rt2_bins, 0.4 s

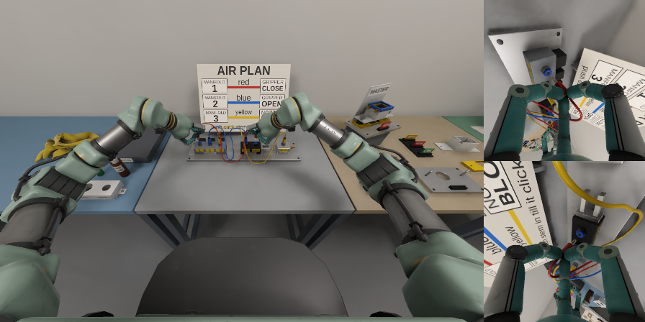R 657 -60 107, 53 39 -75, -81 49 -32, 7, tips 0 -13 132, 8 4 131, -11 7 132. L 658 185 108, 58 -35 -74, 75 57 33, 8, tips 0 13 132, 9 -5 130, -11 -7 133. Base. Head 0 46. Camera 108 1 516, 69 0 -72, 0 -100 0

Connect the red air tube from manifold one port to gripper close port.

0 126 127 120 135 121 128 249 128 128 128 128 128 128 128 128 128 126 129 119 120 118 128 248 128 128 128 128 128 128 128 128 128 128 128 128 128 128
